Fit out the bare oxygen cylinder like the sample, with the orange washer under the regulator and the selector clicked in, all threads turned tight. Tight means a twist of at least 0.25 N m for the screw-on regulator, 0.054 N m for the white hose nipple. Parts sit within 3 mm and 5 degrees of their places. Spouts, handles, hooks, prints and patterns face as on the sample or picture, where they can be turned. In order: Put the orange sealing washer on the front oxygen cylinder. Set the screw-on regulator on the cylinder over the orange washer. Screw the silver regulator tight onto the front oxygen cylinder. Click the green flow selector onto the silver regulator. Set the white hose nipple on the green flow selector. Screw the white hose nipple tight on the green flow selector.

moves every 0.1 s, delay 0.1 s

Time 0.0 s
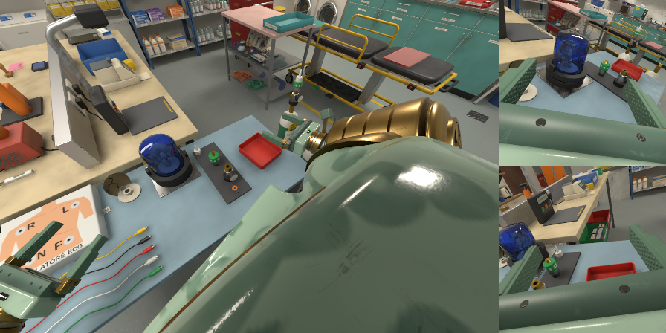C555 R522591358421507562562504579110e585597255 L413592276526506596597496475110e428600158

hold
L497499496
L492497490
L484495480
L477493471
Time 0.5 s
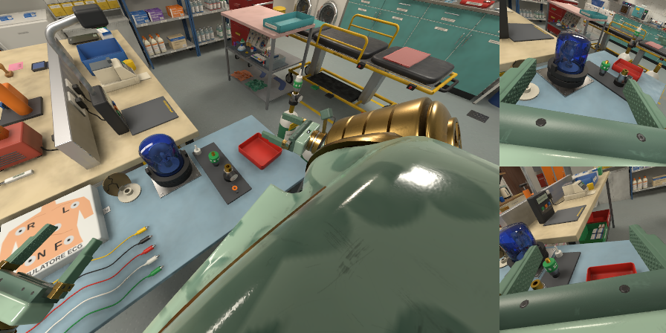C555 R522591358421507561562504579110e585597255 L411591274526506596597496475110e427599156

L470490463
L466489458e498484478
L466489458e499485481
L468490460e498486483
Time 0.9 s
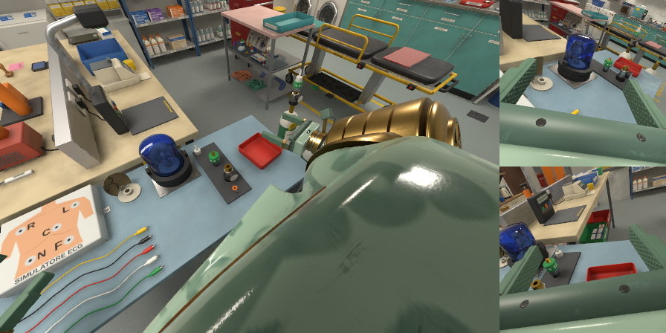C555 R522591358421507561562504579110e585597255 L398588258525507596597496475110e426593148

L474492468
L481494477
L489496488
L496498495
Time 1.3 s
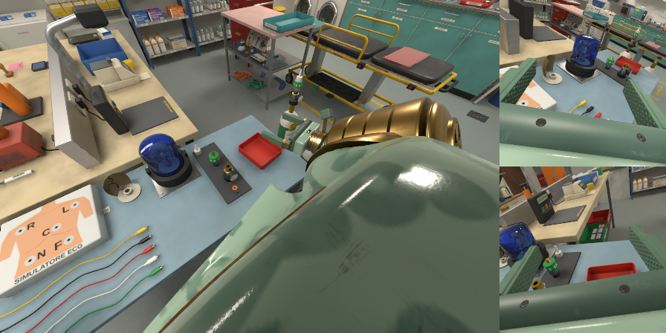C555 R522591358421507561562504579110e585597255 L388585246525507596597496475110e425588142

hold
hold
hold
B500499495
B501497483
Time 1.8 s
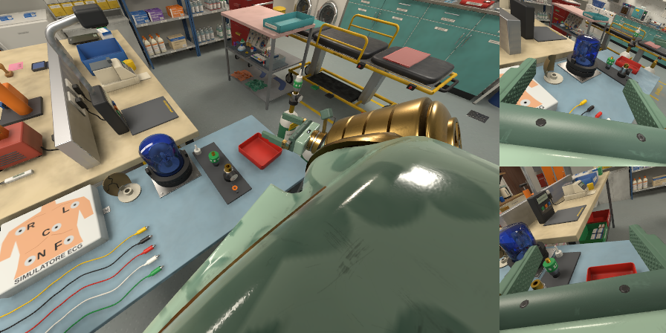C555 R522591358421507561562504579110e585597255 L388584245526507596597496475110e425587141

B501495467
B502492452
B502490440
B502489431
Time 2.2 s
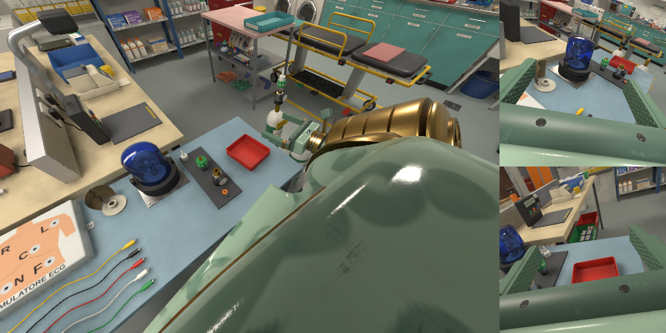C555 R522591358421507562562504579110e584597256 L388584245526506596597496475110e426587139

B502489427
B502489429
B502489435
B502491445
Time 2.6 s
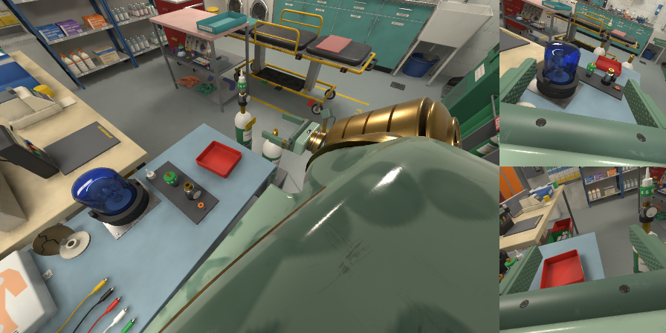C555 R522591358421507561562504579110e584597256 L388584245526507596597496475110e426587139

B501493458
B501496474
hold
hold
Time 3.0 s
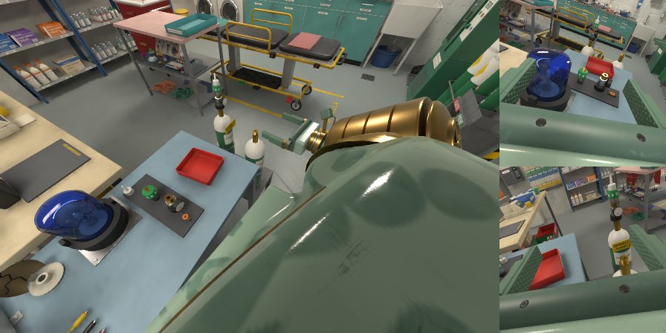C555 R522591358421507561562504579110e584597255 L388584245526507596597496475110e425587141

hold
hold
hold
hold
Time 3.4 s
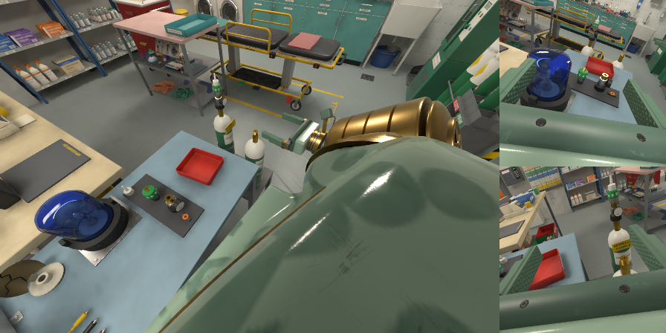C555 R522591358421507561562504579110e585597255 L388584245526507596597496475110e425587141

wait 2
R498499500500500501500
R495496499500499502500
R490492498501497504500e502501505
R485489497501496506500e503501508
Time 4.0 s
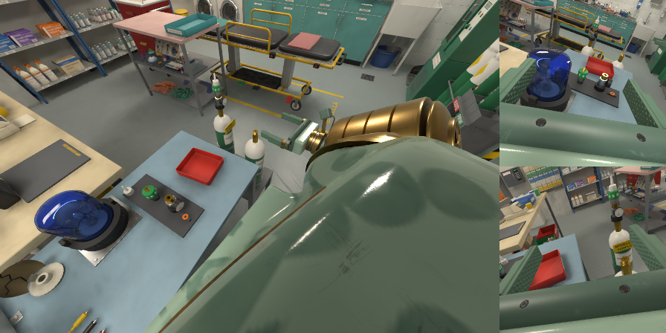C555 R521591358421506561561505579110e584597255 L388584245526507596597496475110e425587141

R481486497501495508500e502502510
R477482495501494510500e501503512
R474479493501493512500e501504514
R472477491500492514500e501504516
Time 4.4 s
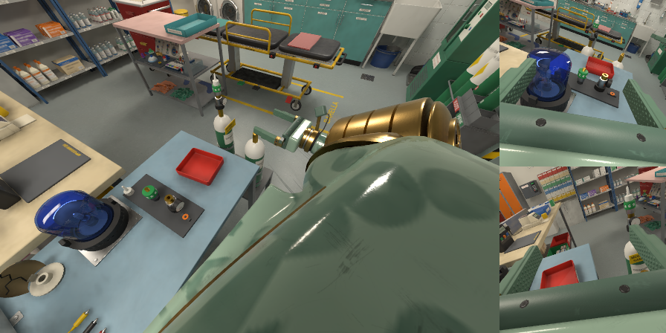C555 R513585356417496555555510583110e585598259 L388584245526507596597496475110e425587141

R470475489499491515500e501504519
R469473487498490516500e501504521
R468473485496489517500e501504523
R468474484494488517500e501504525
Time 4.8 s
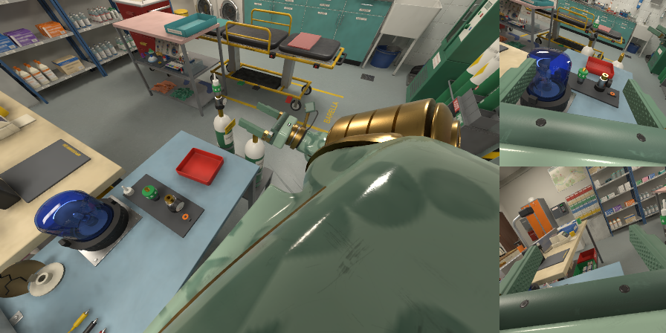C555 R501575352413478545541521589110e586600266 L388584245526507596597496475110e425587141

R469475483492487516500e500504527
R468477481489486516500e499503528
R467480480485485515500e497503530
R466484479482484514500e494503532
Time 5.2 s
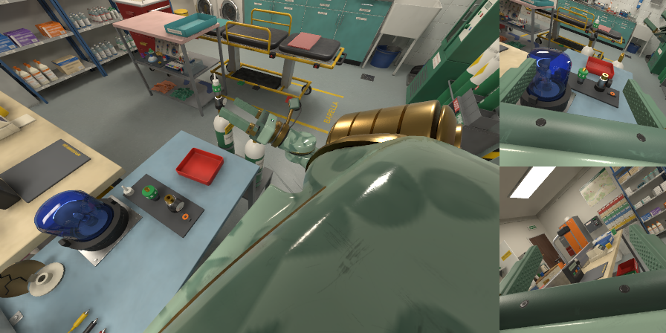C555 R487564345413462532517539591110e586601277 L388584245526507596597496475110e425587141

R465487478479482512500e492504534
R463491476476479510500e489503535
R461496473474477506500e487501537
R460501469473476503500e485500538
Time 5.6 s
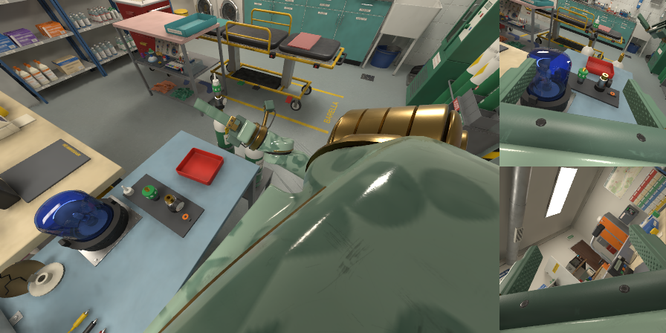C555 R473559336414454523485564575110e582603291 L388584245526507596597496475110e425587141

R458505464472473500500
R456506462470470498500
R455503462469469497500
R456500463469469495500
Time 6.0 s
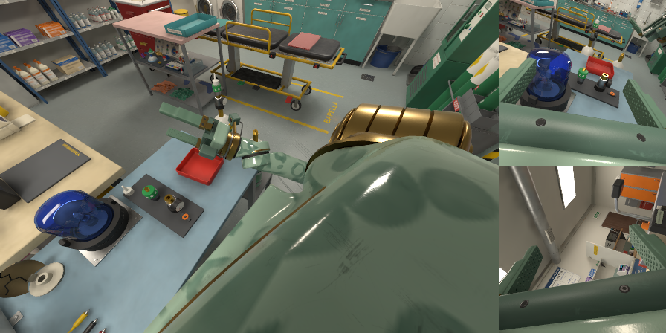C555 R455560321409459507463587533110e574604307 L388584245526507596597496475110e425587141

R459500463471469493500
R462503462472470489500
R466507463474471485500
R470510463478473482500e462475540
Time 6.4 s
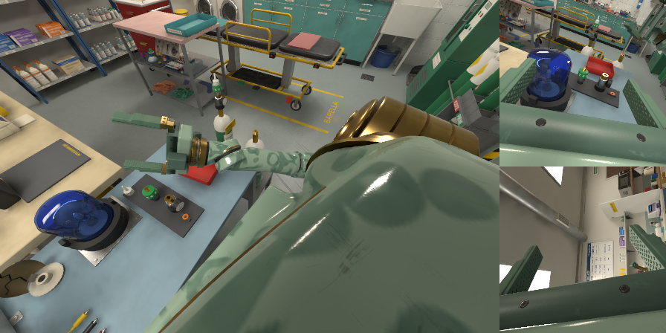C555 R438561306408465483469593478110e557601323 L388584245526507596597496475110e425587141

R474511460482474478500e461474535
R479509449489474474500
R489505439499474472500
R500504437507476473500
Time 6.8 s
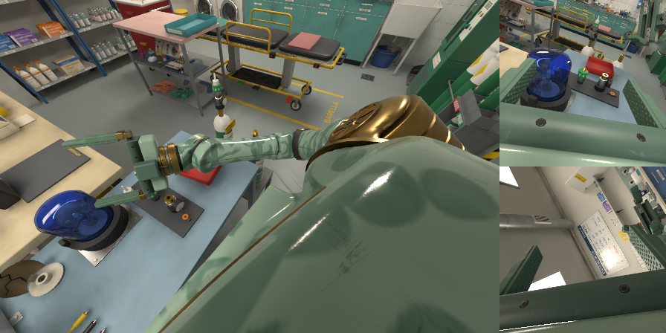C555 R426566288412485456511586450110e541592337 L388584245526507596597496475110e425587141

R511506441513478474500e452470514
R519511449518480475500e453468510
R525515460522482476500e455464509
R529518471525485478500e458461507
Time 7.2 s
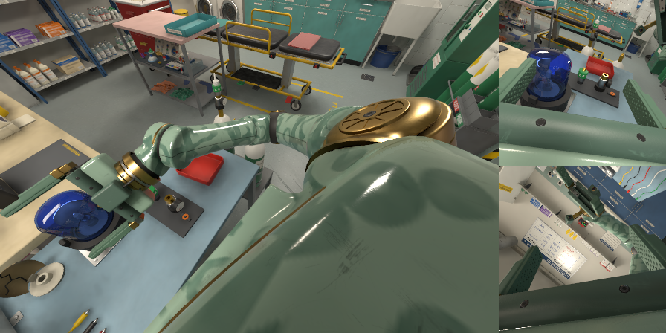C555 R429570265431525432555579473110e521580343 L388584245526507596597496475110e425587141

R530519483528488481500e461459504
R530518495531491484500e464457501
R528517506533493486500e467456500
R525514516533495489500e471456497
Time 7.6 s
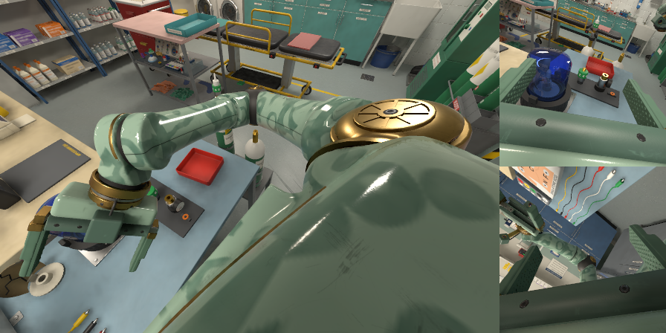C555 R441578257456567440577562513110e506564345 L388585245526507596597496475110e425587141

R521509524533497492500e474456494
R516504529533498495500e477457492
R512499532533499498500e480457491
R508493532532499500500e483460491
